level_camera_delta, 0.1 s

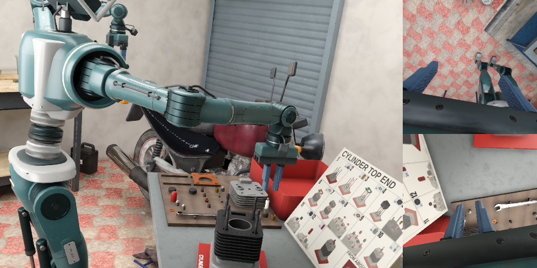R 246 432 1136, 0 100 0, -98 0 -22, 21. L -335 220 1822, 0 100 0, 57 0 -82, 110. Base. Camera 592, 3 26 97, 99 -12 0

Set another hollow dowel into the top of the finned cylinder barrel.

R526523549501492499498 L500500500 B500500500
